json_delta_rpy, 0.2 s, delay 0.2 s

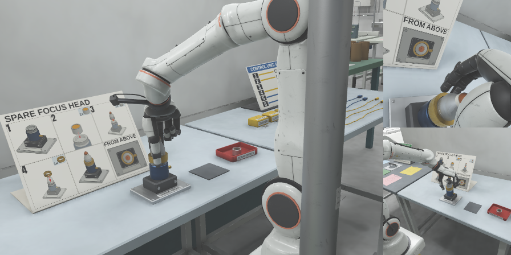R 571 -64 120, -2 -1 -100, 76 -65 -1, 70, tips 21 21 176, 34 112 178, 9 112 178, -14 57 93, -30 55 85. Base. Camera -292 634 543, 68 -67 -30, -71 -70 -5

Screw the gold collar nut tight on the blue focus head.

{"arm": {"position": {"x": 0.0, "y": -0.4, "z": -0.1}, "rotation": {"roll": 0.1, "pitch": 0.0, "yaw": 9.0}}}
